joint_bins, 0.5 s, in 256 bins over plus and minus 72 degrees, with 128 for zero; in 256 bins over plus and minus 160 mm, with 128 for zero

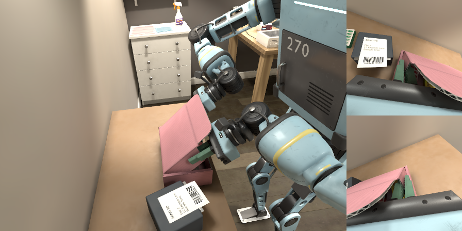R joints 73 32 -100 122 1 -94 109, 448 -117 125, 83 -8 -56, -17 -98 -11, 5. L joints 67 35 -92 120 -2 -80 95, 470 93 123, 82 -10 -56, -5 -99 10, 5. Torso joints 501. Base. Camera 584 481 579, -14 -79 -60, -97 22 -6

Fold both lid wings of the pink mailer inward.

119 120 108 114 86 118 143 10 115 126 113 116 76 128 149 12 128 128 128 128
